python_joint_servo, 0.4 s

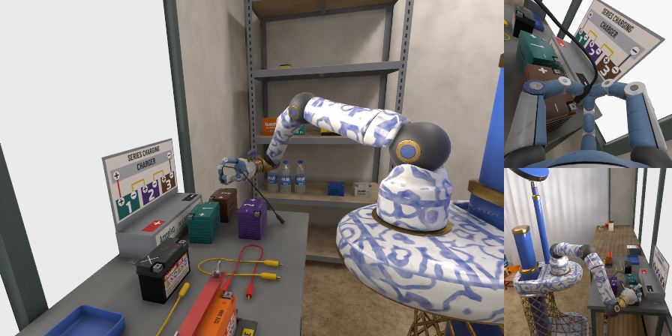R joints 49 70 -13 70 93 100 -56, 558 -313 131, 76 65 -5, 65 -75 10, 7, tips 0 -15 131, 8 6 131, -7 6 131. Torso joints 518. Base. Camera 392 566 393, 5 -97 -26, -100 -4 -4
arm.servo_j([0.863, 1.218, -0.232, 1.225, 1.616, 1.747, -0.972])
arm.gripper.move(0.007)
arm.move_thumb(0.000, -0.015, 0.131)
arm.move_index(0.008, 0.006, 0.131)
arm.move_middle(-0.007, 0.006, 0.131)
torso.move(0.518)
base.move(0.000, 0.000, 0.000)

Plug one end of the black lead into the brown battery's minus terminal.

arm.servo_j([0.865, 1.239, -0.227, 1.200, 1.617, 1.743, -0.969])
arm.gripper.move(0.000)
arm.move_thumb(0.000, -0.002, 0.122)
arm.move_index(0.004, -0.006, 0.123)
arm.move_middle(-0.007, -0.003, 0.128)
